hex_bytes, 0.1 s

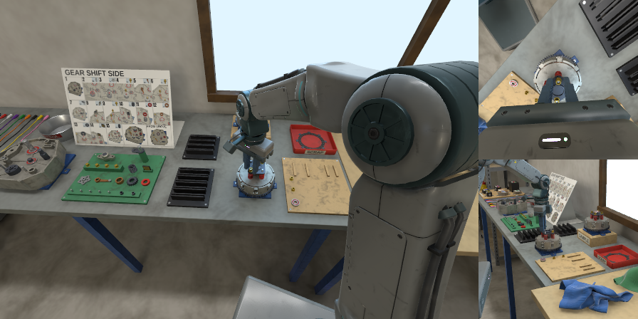R 37 500 444, 0 100 0, -78 0 63, 21. Base. Head 21 46. Camera 616, 0 72 69, 100 0 0

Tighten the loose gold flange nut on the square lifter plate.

8078088027FE80379DFFC800800800800800
